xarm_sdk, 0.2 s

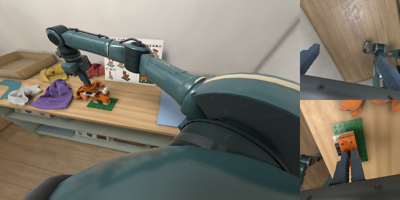R 620 -116 152, 0 -1 -100, 56 -83 1, 6. L 336 469 225, 0 0 -100, 0 -100 0, 110. Base. Head -44 46. Camera 87 -56 464, 50 -48 -72, -69 -72 0
right.set_servo_cartesian([619.7, -115.5, 152.0, 179.6, 0.1, 34.4])
right.set_gripper_position(44)
left.set_servo_cartesian([335.7, 468.9, 225.4, -180.0, 0.0, 0.0])
left.set_gripper_position(850)
base.move(0.0, 0.0, 0.0)
head.move(-43.9, 46.2)

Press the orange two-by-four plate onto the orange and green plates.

right.set_servo_cartesian([619.7, -115.5, 147.0, 179.6, 0.1, 34.4])
right.set_gripper_position(61)
left.set_servo_cartesian([335.7, 468.9, 225.3, -180.0, 0.0, -0.1])
base.move(0.2, 0.1, 0.0)
head.move(-43.8, 46.2)
